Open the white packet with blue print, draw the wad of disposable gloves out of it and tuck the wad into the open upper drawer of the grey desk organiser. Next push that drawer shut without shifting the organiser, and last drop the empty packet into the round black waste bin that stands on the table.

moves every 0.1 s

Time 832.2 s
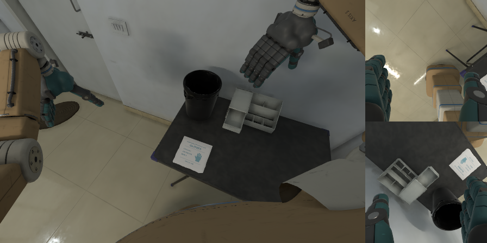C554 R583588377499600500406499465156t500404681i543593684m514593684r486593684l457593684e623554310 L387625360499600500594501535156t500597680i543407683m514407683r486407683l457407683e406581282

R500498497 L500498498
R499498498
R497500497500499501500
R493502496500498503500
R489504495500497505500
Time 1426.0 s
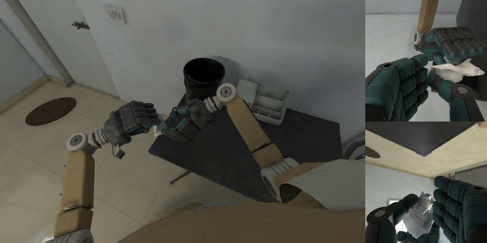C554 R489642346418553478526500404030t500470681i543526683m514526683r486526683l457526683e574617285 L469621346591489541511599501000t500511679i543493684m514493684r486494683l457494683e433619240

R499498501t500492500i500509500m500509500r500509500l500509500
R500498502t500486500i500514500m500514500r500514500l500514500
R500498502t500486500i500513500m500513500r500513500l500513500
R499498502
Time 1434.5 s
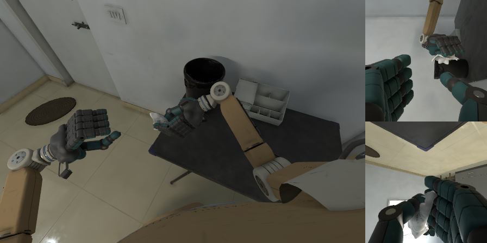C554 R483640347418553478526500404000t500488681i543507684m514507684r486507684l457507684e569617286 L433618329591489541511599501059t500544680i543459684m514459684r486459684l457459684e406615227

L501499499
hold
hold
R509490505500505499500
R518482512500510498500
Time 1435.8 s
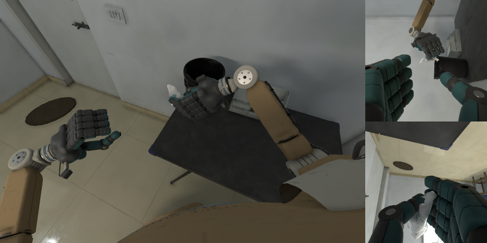C554 R501621363422561512483498401000t500488681i543507684m514507684r486507684l457507684e593609289 L433618329591489541511599501059t500544680i543459684m514459684r486459684l457459684e406615227

R517476518499516496500
R516476518499515496500 L500498499
R516475518499515496500
R515475518499515496500
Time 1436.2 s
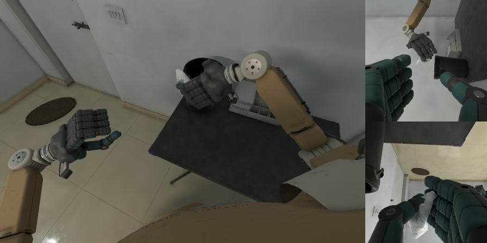C554 R508611372431567528461498408000t500488681i543507684m514507684r486507684l457507684e600602294 L433618329591489541511599501059t500544680i543459684m514459684r486459684l457459684e406615227

R516476518499516496500
R515478516499515496500
R509486510500509498500
Rt500529484
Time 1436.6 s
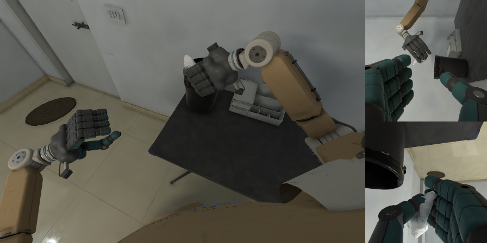C554 R514603379441571540443499418000t500488681i543507684m514507684r486507684l457507684e603596300 L433618329591489541511599501059t500544680i543459684m514459684r486459684l457459684e406615227

R500498499
R500498498
hold
hold
R505499513497507497500
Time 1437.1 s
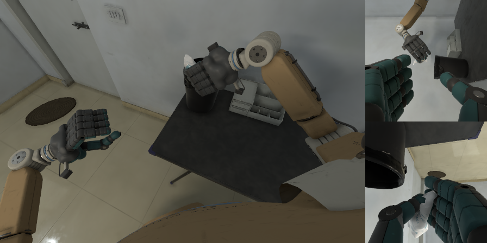C554 R514603380441570540443500418000t500488681i543507684m514507684r486507684l457507684e603596300 L433618329591489541511599501059t500544680i543459684m514459684r486459684l457459684e406615227

R509499527495514495500
R510499534494516495500
R511499534493517495500
R511498533494517495500
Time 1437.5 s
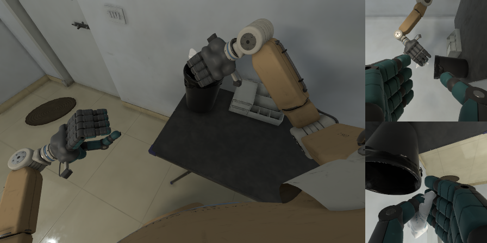C554 R519603393456578545427497432000t500488681i543507684m514507684r486508684l457507684e593595309 L433618329591489541511599501059t500544680i543459684m514459684r486459684l457459684e406615227

R511498533494517495500
R511498532494516495500
R510499531494516495500
R509502527495514495500
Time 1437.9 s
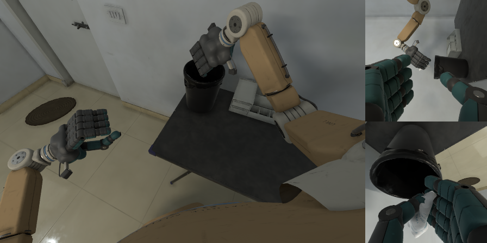C554 R524604406470584545414497449000t500488681i543507684m514507684r486508684l457507684e582592319 L433618329591489541511599501059t500544680i543459684m514459684r486459684l457459684e406615226

R508505523496512495500
R506509518496511496500
R505513515496510497500
R504518511497508498500
